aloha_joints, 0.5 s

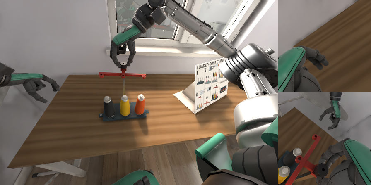R joints 108 58 -75 99 114 -77 -28, 506 -163 291, 1 0 -100, 31 95 0, 20, tips 14 29 124, 24 65 125, 6 64 125, -10 40 63, -21 39 57. L joints 92 54 -79 92 90 -55 12, 600 159 143, -11 -19 -98, -88 48 0, 58, tips 15 -10 125, 24 -83 126, 6 -83 126, -10 -40 66, -22 -40 59. Torso joints 188. Base. Head -28 34. Camera 163 -41 477, 61 -38 -69, -45 -89 9
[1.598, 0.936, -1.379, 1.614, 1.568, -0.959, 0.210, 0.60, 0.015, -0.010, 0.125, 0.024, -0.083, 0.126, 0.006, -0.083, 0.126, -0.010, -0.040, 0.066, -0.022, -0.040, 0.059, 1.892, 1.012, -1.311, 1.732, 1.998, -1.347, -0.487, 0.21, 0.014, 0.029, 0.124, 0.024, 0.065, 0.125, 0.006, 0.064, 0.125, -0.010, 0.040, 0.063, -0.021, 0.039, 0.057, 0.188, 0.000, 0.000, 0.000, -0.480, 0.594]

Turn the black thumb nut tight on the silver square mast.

[1.602, 0.938, -1.377, 1.617, 1.569, -0.962, 0.211, 0.61, 0.015, -0.009, 0.125, 0.024, -0.083, 0.126, 0.006, -0.082, 0.126, -0.010, -0.040, 0.066, -0.021, -0.040, 0.059, 2.083, 1.033, -1.463, 2.072, 1.372, -1.428, 0.934, 0.07, 0.017, 0.041, 0.121, 0.023, 0.057, 0.123, 0.006, 0.058, 0.123, -0.010, 0.041, 0.057, -0.021, 0.040, 0.053, 0.187, 0.000, 0.000, 0.000, -0.479, 0.594]
